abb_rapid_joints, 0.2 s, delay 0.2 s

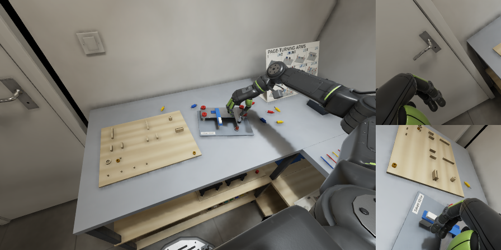R joints 78 72 -84 71 122 -69 -70, 485 -441 116, 0 -1 -100, 49 87 0, 25, tips 14 28 123, 24 67 125, 7 67 125, -10 40 66, -21 39 59. L joints 124 84 -91 108 88 -85 25, 424 418 342, 1 -1 -100, -100 -1 -1, 33, tips 15 -23 124, 24 -70 125, 6 -71 125, -10 -40 66, -21 -39 60. Torso joints 402. Base. Head -23 46. Camera 93 -29 573, 64 -27 -71, -39 -92 0
T_ROB_R: MoveAbsJ [78.5,71.8,-83.6,70.8,122.4,-68.6,-69.9], vmax, fine, tool0;
T_ROB_R: g_MoveTo 24.7;
T_ROB_R: Set_thumb [14.0,27.7,123.3];
T_ROB_R: Set_index [23.9,67.3,125.3];
T_ROB_R: Set_middle [6.6,67.4,124.8];
T_ROB_R: Set_ring [-9.6,40.3,66.0];
T_ROB_R: Set_little [-21.4,39.2,59.3];
T_ROB_L: MoveAbsJ [123.5,83.6,-91.4,107.6,88.0,-85.3,24.7], vmax, fine, tool0;
T_ROB_L: g_MoveTo 33.1;
T_ROB_L: Set_thumb [15.1,-22.8,124.0];
T_ROB_L: Set_index [23.8,-70.4,125.3];
T_ROB_L: Set_middle [6.1,-71.4,124.9];
T_ROB_L: Set_ring [-9.7,-40.3,65.8];
T_ROB_L: Set_little [-21.3,-39.2,59.7];
Set_torso [402.3];
Set_base [0.0,0.0,0.0];
Set_head [-22.9,45.7];

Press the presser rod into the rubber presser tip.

T_ROB_R: MoveAbsJ [79.3,72.4,-82.8,71.7,122.1,-69.8,-68.9], vmax, fine, tool0;
T_ROB_R: g_MoveTo 27.6;
T_ROB_R: Set_thumb [16.2,24.8,124.7];
T_ROB_R: Set_index [23.9,67.2,125.3];
T_ROB_R: Set_middle [6.6,67.3,124.8];
T_ROB_R: Set_ring [-9.7,40.4,66.0];
T_ROB_R: Set_little [-21.0,39.5,58.6];
T_ROB_L: MoveAbsJ [123.6,83.6,-91.4,107.5,88.0,-85.3,24.7], vmax, fine, tool0;
T_ROB_L: g_MoveTo 33.3;
T_ROB_L: Set_thumb [15.2,-22.6,124.0];
T_ROB_L: Set_index [23.8,-71.2,125.6];
T_ROB_L: Set_middle [6.1,-71.3,125.0];
T_ROB_L: Set_ring [-9.8,-40.3,65.5];
T_ROB_L: Set_little [-21.0,-39.1,59.9];
Set_base [0.0,0.1,0.0];
